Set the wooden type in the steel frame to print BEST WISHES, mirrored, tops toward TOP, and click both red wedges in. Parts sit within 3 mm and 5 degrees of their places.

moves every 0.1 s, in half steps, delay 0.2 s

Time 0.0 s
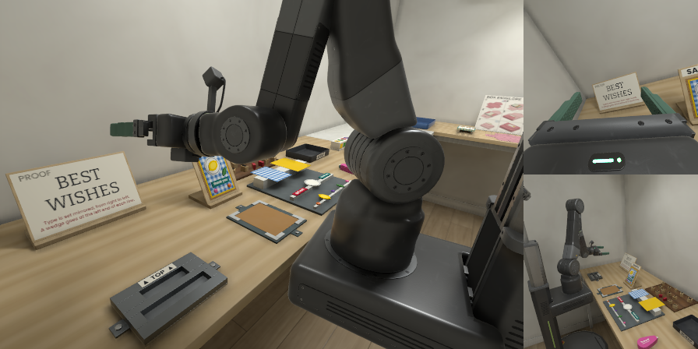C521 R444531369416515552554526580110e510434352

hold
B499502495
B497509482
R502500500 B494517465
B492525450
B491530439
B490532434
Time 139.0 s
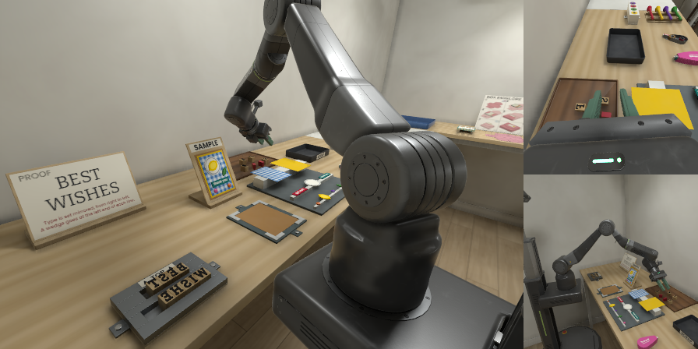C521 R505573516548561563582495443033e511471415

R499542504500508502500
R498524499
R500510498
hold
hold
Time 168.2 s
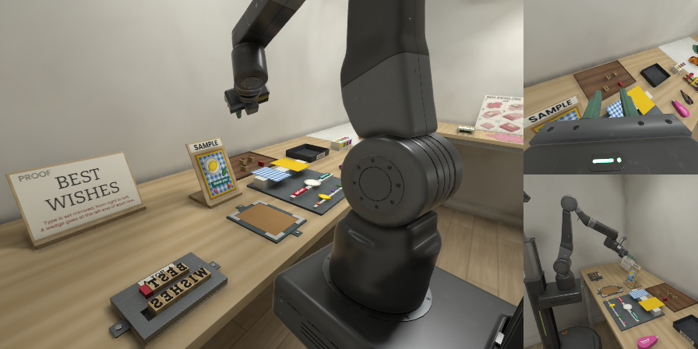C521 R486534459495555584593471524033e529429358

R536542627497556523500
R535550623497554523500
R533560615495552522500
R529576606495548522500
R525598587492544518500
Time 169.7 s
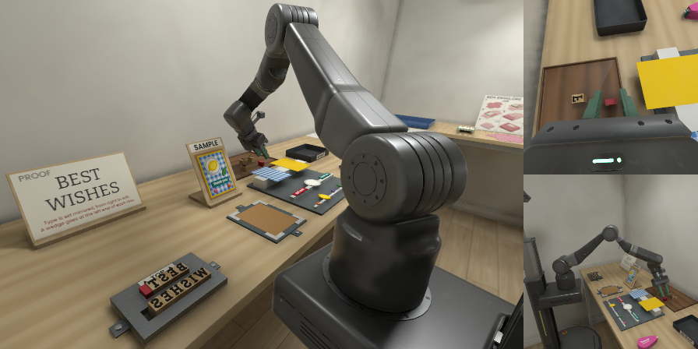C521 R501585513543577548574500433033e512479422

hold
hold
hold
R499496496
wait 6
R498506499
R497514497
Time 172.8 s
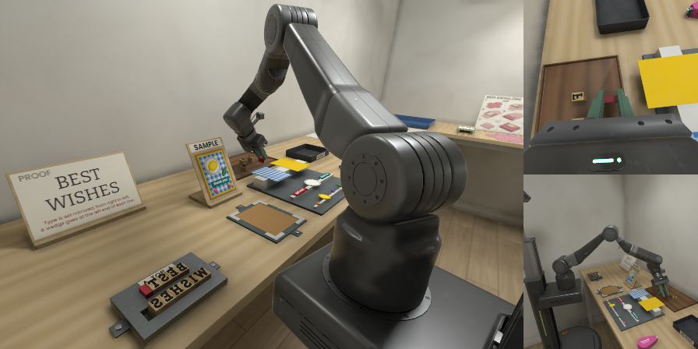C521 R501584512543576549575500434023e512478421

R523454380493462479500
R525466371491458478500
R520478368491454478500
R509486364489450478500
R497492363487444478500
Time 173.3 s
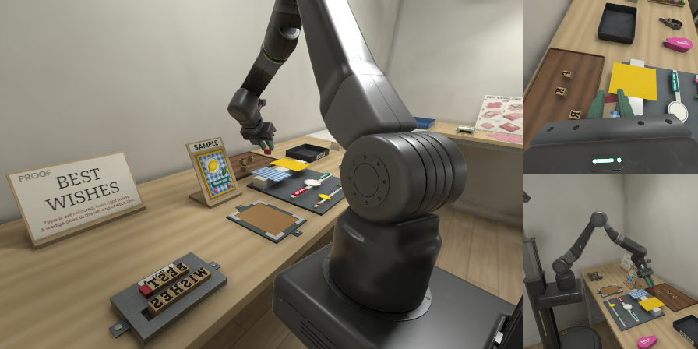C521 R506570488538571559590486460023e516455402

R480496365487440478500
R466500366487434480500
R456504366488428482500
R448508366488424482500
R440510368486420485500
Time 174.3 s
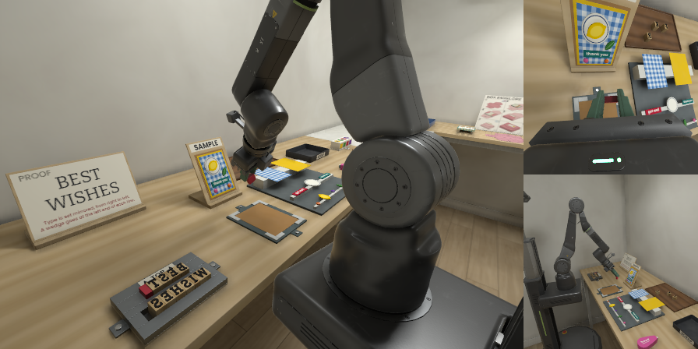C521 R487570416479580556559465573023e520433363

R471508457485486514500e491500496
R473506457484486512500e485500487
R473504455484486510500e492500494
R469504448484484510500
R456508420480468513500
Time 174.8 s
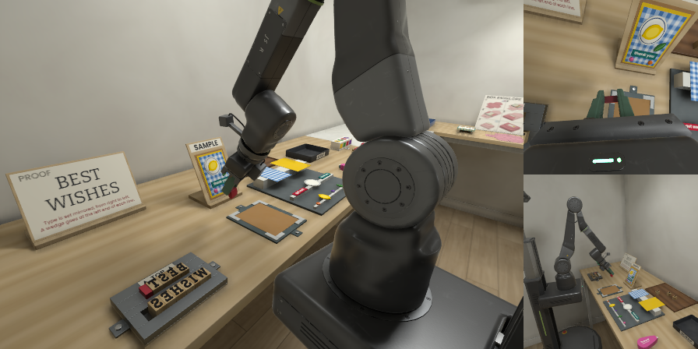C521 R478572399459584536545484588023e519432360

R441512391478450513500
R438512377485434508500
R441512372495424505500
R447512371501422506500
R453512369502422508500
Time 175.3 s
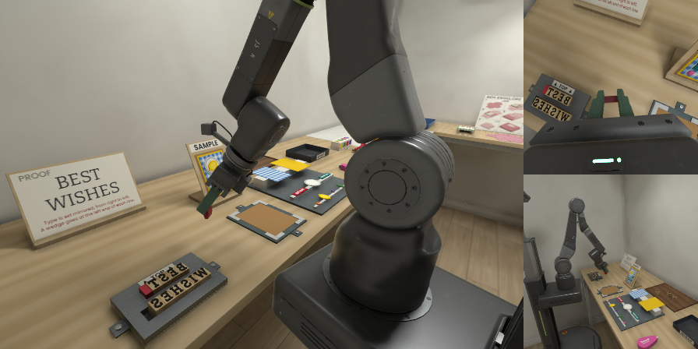C521 R465575376445583504511502599023e513433360

R464510367500424508500
R479512367498430509500
R490512377496438509500
R494514397494448510500
R500522428493464506500
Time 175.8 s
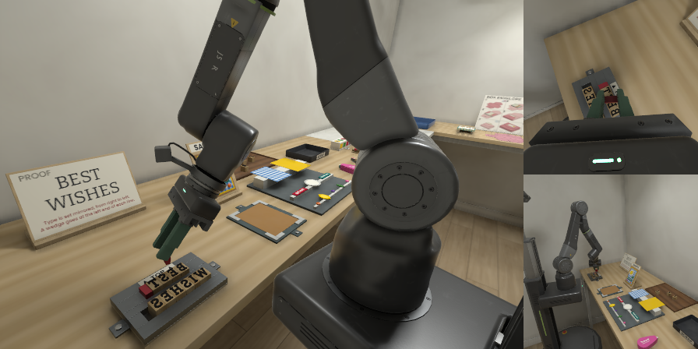C521 R455578340450580467444500583023e499438352

R501528459496478501500
R500526484498490500500
R499518496
R500508502
hold
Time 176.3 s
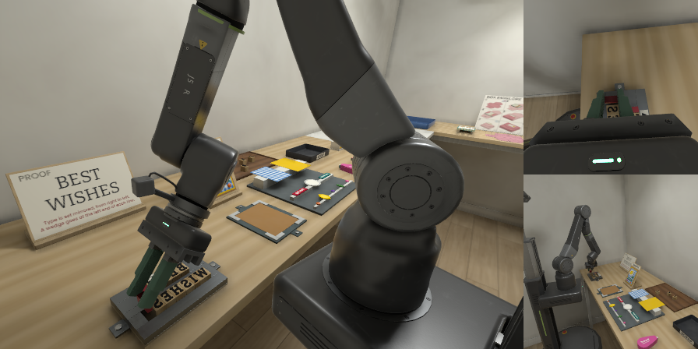C521 R454584323460577450422500563023e486445349

hold
hold
hold
R504500501
hold
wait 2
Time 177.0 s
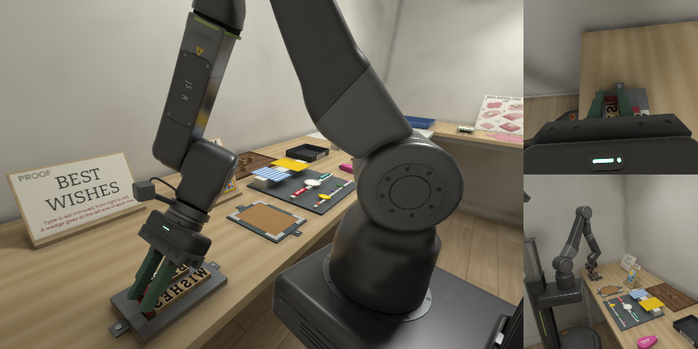C521 R454585323459577450423500563023e484446350

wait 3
R502502501
R503506503
R503508503
R502508501
R502510501
R502510501
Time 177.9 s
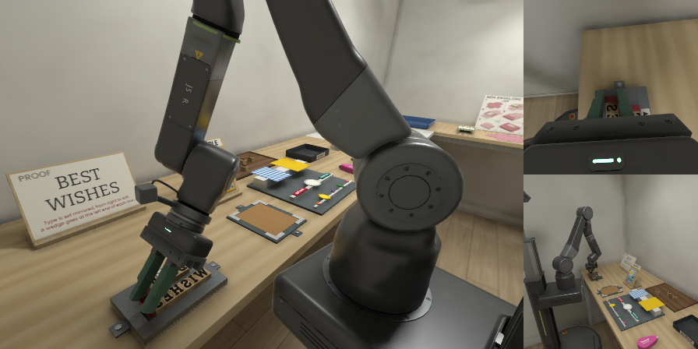C521 R454587324459577450423500563023e483447351

R502510500
R502510500
R502508500
hold
hold
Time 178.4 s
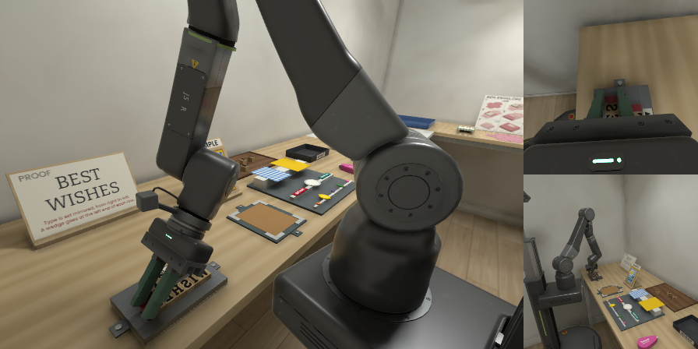C521 R454590324459577450422500563023e480450353

hold
R502498501500500500510
hold
hold
hold
R502496500
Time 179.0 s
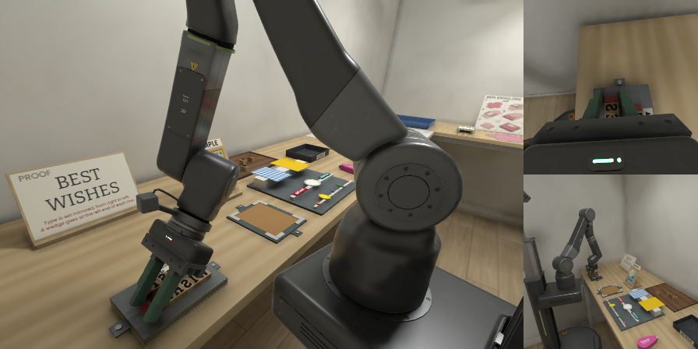C521 R454590324459577450423500563033e479451353

R502488500
R502484500
R502486500
R502490500
hold
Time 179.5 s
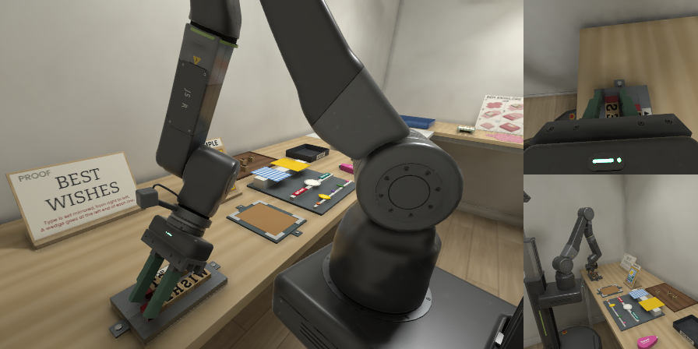C521 R455588324459577450423500563033e481449352

hold
hold
R502500500500500500467
hold
hold
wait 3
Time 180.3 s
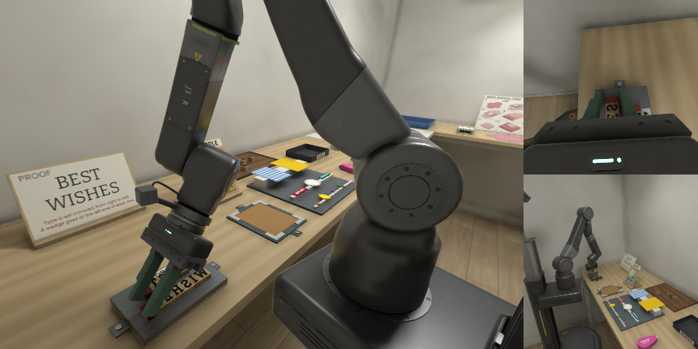C521 R455587324460577450423500563021e482448351

hold
hold
R502502500
R502508500
R502514501
R502516501
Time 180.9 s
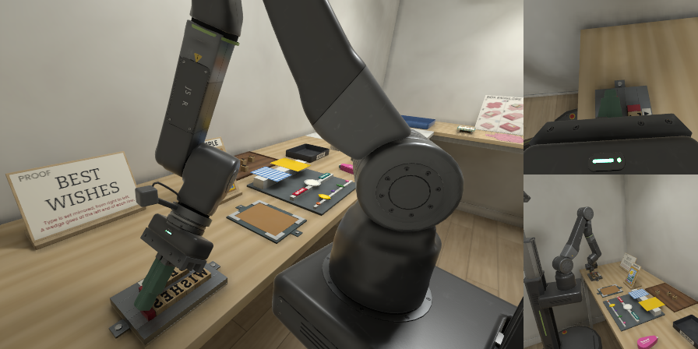C521 R455588324460577450423500563000e482448352

R502520501
R500524500
R502524501
hold
R502520500
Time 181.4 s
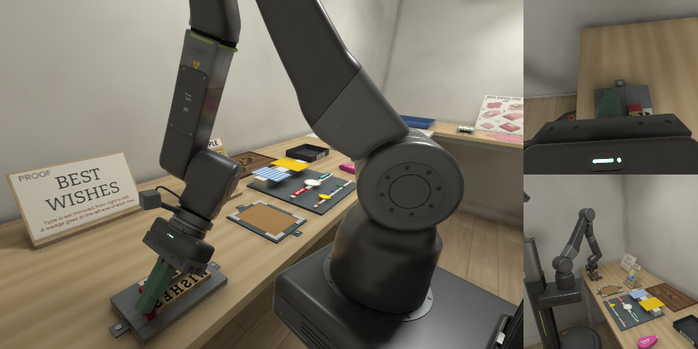C521 R455589324458575449423500563000e480450354

R502508500
R502498501
R502486501
R502480500
R502486500
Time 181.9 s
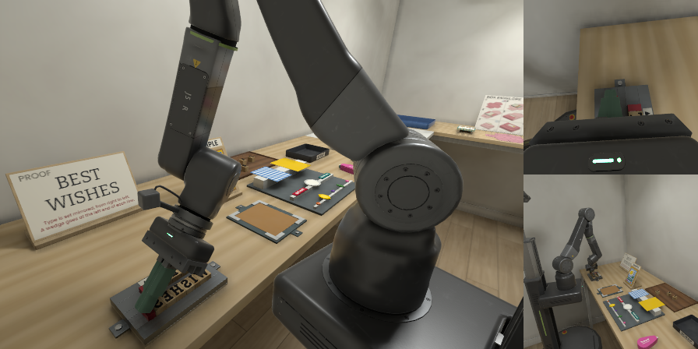C521 R455589324459576450423500563000e481450353

hold
hold
hold
R502478500500500502540
R505458505500500502540
R524442525498500500540
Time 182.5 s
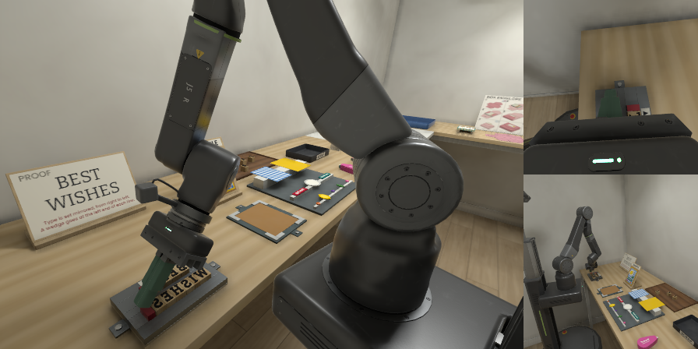C521 R455586324460577450423500563000e484447351

R540434546496502501540
R541416550499496506540
R537408543504492507540
R536434539503496503540
R536468539501502498540
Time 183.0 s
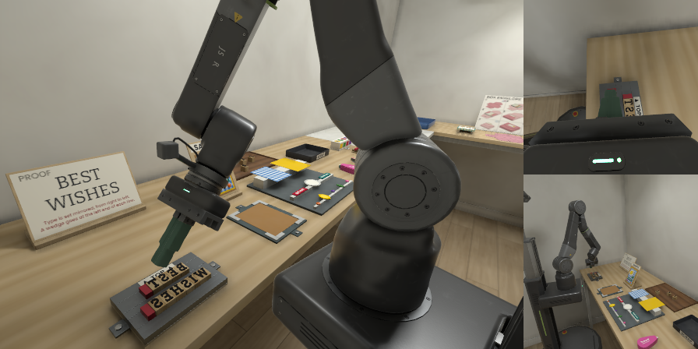C521 R461570332458575449422499563000e506434349

R527492535501504494522
R518502523501504494500
R509502510499502496500
hold
hold
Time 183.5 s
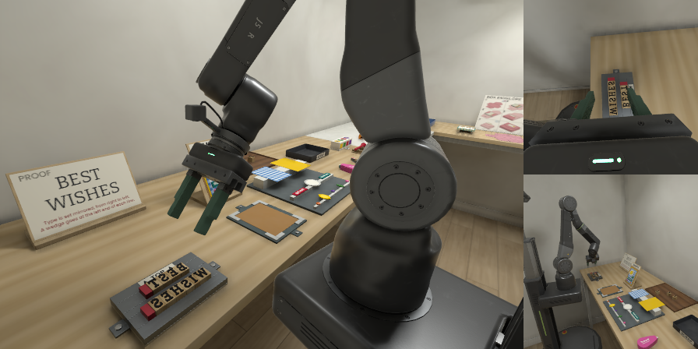C521 R469561341459576450422499563060e521429347

hold
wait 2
R500502500
hold
R500500500
hold
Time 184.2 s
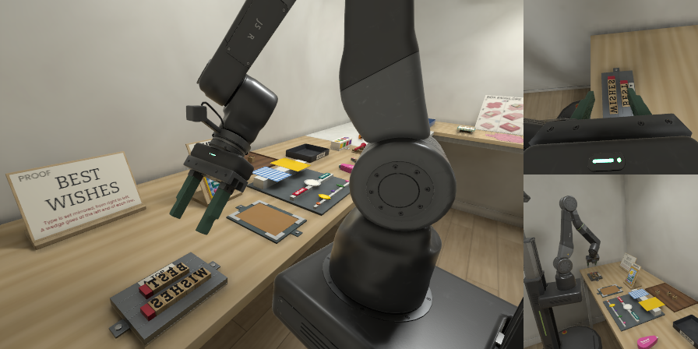C521 R469561341459577450422500563060e521429347

hold
hold
hold
hold
hold
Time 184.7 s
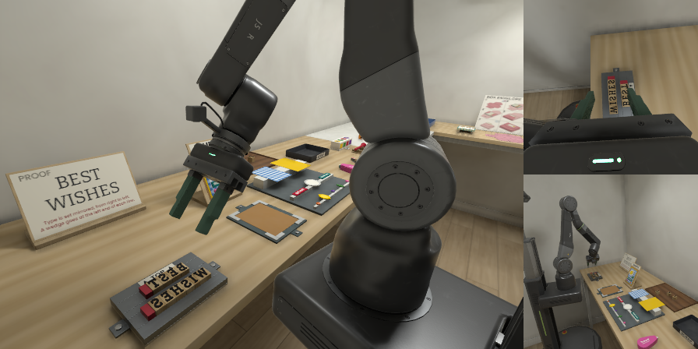C521 R469561341459577450422500563060e520429347

hold
hold
hold
hold
hold
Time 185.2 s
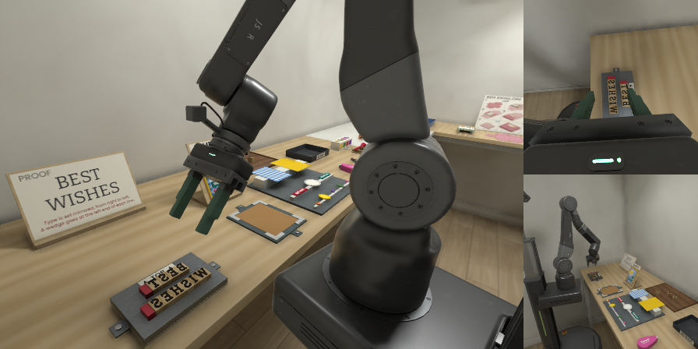C521 R469561341459577450422500563060e520429347

done
